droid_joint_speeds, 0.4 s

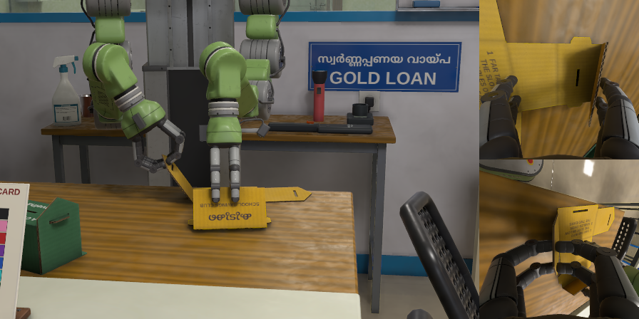R joints -8 -2 41 86 151 151 51, 481 -11 76, 2 51 -86, -2 86 51, 0, tips 19 -13 129, 18 2 127, -18 2 127, -18 -13 128. L joints -12 8 41 70 46 -133 -118, 590 100 47, 24 1 -97, 97 3 24, 126, tips 18 70 148, 18 -74 146, -18 -74 147, -18 70 148. Torso joints 620. Base. Camera 1882 120 442, -97 1 -25, 1 100 -1

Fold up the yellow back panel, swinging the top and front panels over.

[0.00, 0.02, -0.05, 0.04, -0.01, 0.02, -0.01, 1.00, 0.000, 0.000, 0.000, 0.000, 0.000, 0.000, 0.000, 0.000, 0.000, 0.000, 0.000, 0.000, 0.02, 0.07, 0.02, -0.27, 0.32, -0.32, 0.24, 0.00, 0.000, 0.008, -0.003, 0.000, 0.000, 0.000, 0.000, 0.000, 0.000, 0.000, 0.008, -0.004, 0.002, 0.000, 0.000, 0.000]
